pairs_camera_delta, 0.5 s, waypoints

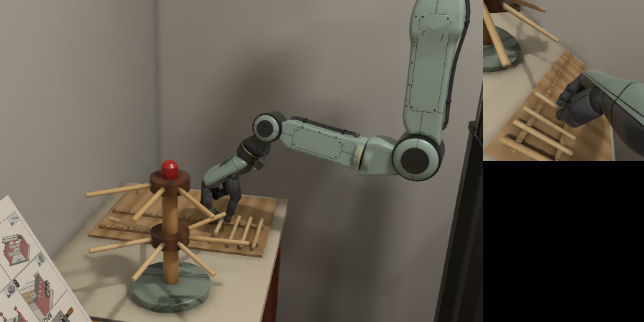R -48 137 1445, 4 94 35, -98 -3 18, 4, tips 20 45 148, 30 68 150, 8 68 150, -13 52 67. Camera 712, 3 -93 -36

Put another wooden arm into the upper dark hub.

position x=+25 y=-56 z=-85 rotation rx=-10.6 ry=-32.3 rz=+3.4 grip=-4 thumb thumb_x=+2 thumb_y=+19 thumb_z=-6 index index_x=-2 index_y=-9 index_z=-4 middle middle_x=-1 middle_y=-9 middle_z=-4 ring ring_x=+0 ring_y=+0 ring_z=+0
